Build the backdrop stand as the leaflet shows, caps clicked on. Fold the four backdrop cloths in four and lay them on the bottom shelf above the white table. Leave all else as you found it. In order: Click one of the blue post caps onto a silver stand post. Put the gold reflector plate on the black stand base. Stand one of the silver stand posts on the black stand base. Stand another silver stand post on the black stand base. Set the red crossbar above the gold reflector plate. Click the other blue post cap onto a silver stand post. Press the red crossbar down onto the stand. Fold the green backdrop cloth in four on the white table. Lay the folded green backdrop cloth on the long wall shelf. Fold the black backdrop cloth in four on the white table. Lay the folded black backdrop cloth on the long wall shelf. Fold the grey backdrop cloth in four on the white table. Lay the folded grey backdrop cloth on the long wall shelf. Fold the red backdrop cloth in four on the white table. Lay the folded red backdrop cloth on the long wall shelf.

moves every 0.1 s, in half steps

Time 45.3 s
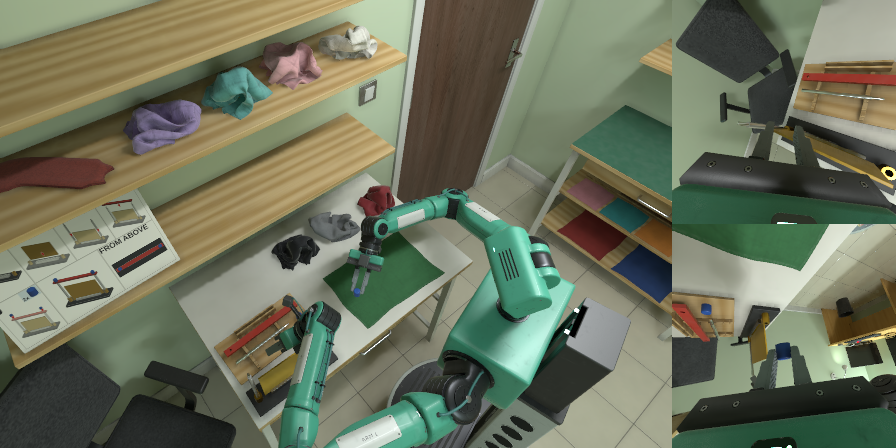C550 R515805436472558424594500465021e608797523 L454793381431572492555559560028e479742295

L505494527469518501500e484470556
L503498527470518497500e488468555
L503502527471520493500e489478547
L501506527472520489500e490486545
L500508524474520489500e491488541
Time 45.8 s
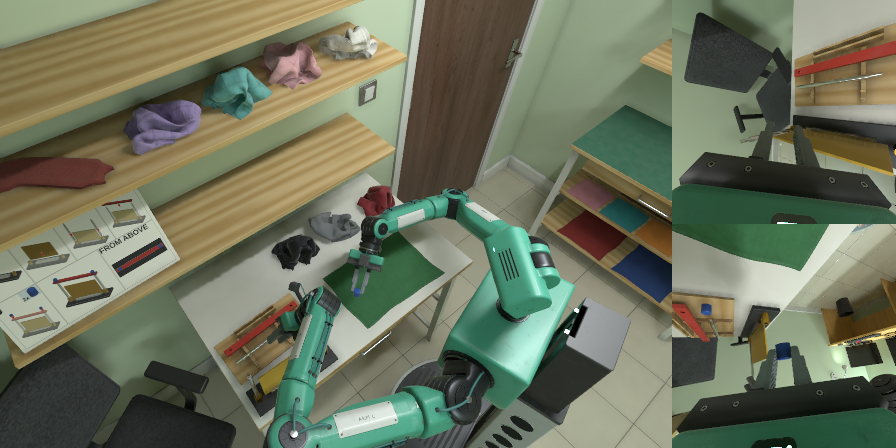C550 R515805436472558424594500465021e608797523 L454793389433572485566568531028e476735307

L498508524474520489500
L498510524472520489497
L497512526472520489500
L497512526472520489500
L498510524474520489500
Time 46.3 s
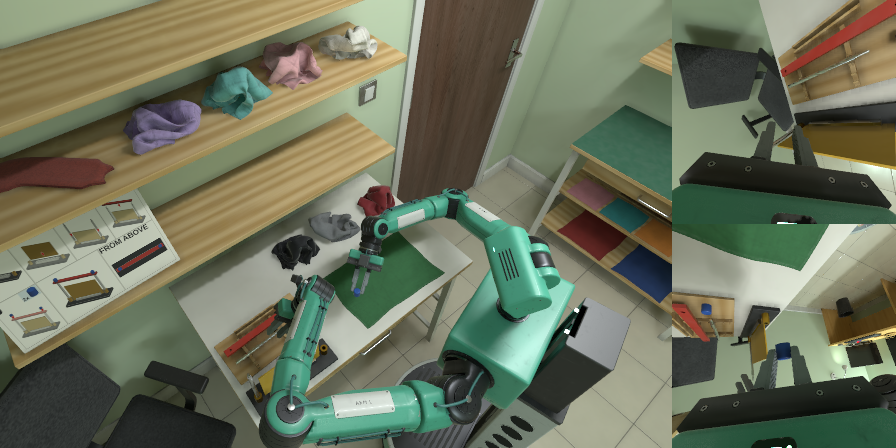C550 R515805436472558424594500465021e608797523 L453797395437575478577564501025e474733319

L498510524474520489500
L498510524473520491500
L498510524471520491500e499488553
L498510524472520489500
L497510526474520489500
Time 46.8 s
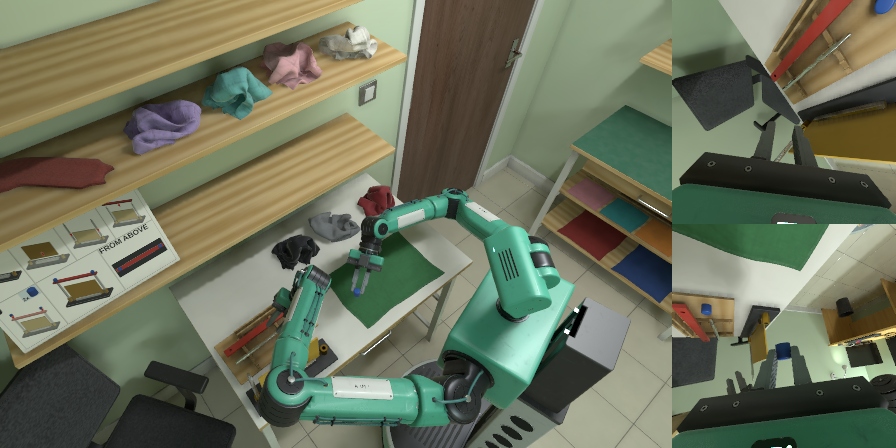C550 R515805436472558424594500465021e608797523 L451800402440575470580553471025e473730330

L496510524474520489500
L496510524472520489500
L496512524472520489500
L496516524473520491500
L496522522474520489500
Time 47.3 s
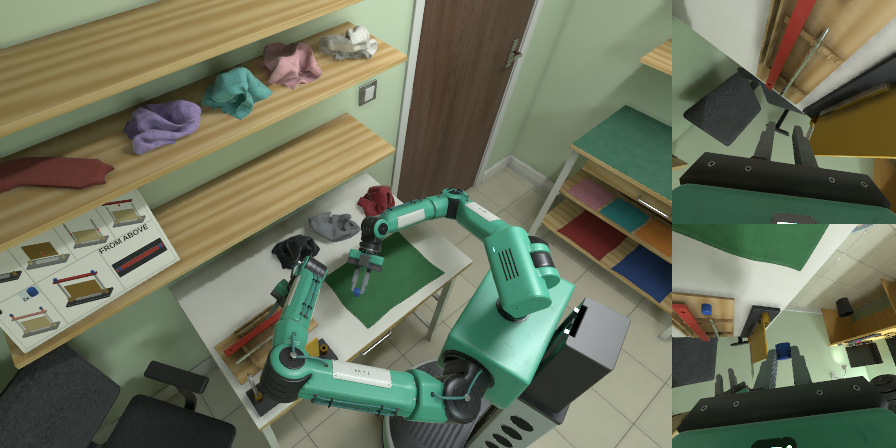C550 R515805436472558424594500465021e608797523 L450804408442572463577534445025e473731343

L496530522474518489500
L496552520476516487500e500522555
L497572518480516486500e497534548
L495586515481516484500e495548548
L494590513480514486500e497554550
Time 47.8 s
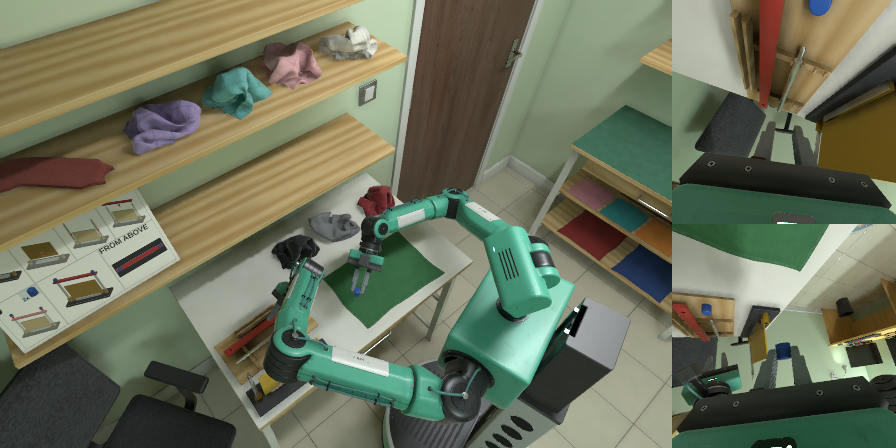C550 R515805436472558424594500465021e608797523 L448820414445571456570511429025e472738355

L496580511486512489500e498548542
L499566508491508492500e500542535
L499546504497504495500
L500538500
L498532498
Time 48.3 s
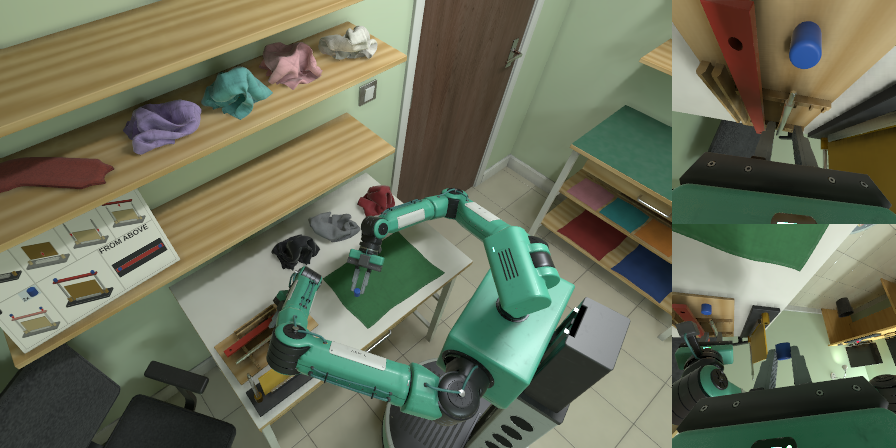C550 R515805436472558423594500465021e608797523 L448836415447571454566500425025e472747362

L498532498
L500526498
L500518498
L500508498
hold
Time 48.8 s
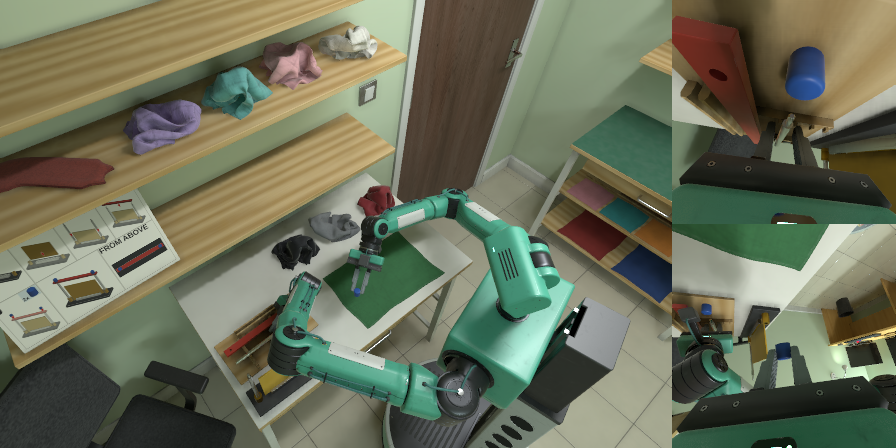C550 R515805436472558423594500465021e608797523 L447843415447571454566500425025e472751363

hold
L502496498500500500474
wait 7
L500500498
hold
hold
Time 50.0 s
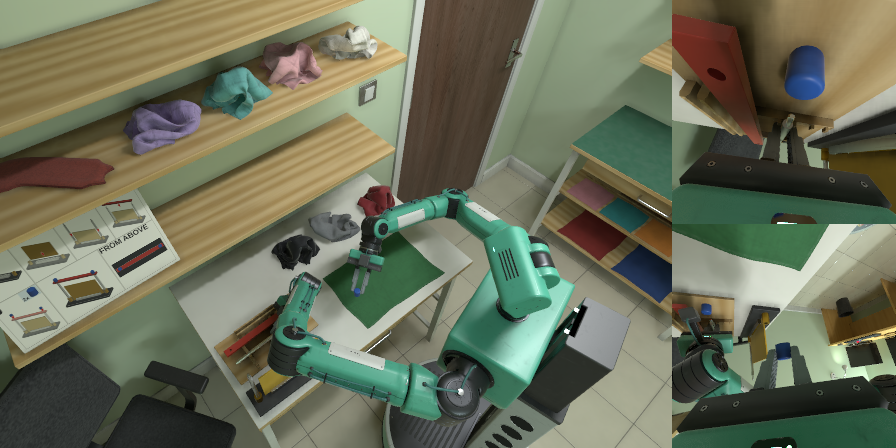C550 R515805436472558423594500465021e608797523 L447843415447571454566500425010e471751363

L500488498
L502474498
L502456498
L502444498e503468494
L504438501
